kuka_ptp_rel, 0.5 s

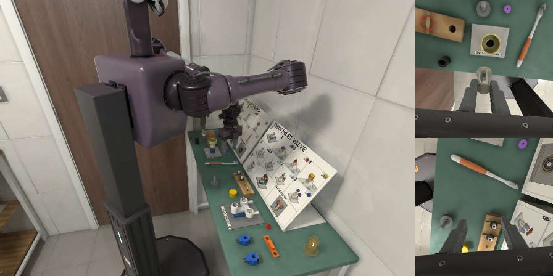R joints 100 36 -118 118 -66 -3 97, 388 -133 145, 0 0 -100, 95 -31 0, 54. L joints 105 26 -116 107 -68 8 135, 437 88 187, 0 0 -100, -58 -82 0, 19. Torso joints 861. Base. Camera -348 -632 701, 66 57 -49, 66 -75 0

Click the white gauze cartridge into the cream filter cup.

R: PTP_REL {A1 5.09, A2 30.17, A3 -7.48, A4 13.38, A5 -3.01, A6 -6.69, A7 -45.10}
L: PTP_REL {A1 -1.29, A2 -7.77, A3 1.53, A4 -10.33, A5 -0.87, A6 3.21, A7 -1.73}
L: GRIP(0.3)
SET_torso({t1 -1.0})
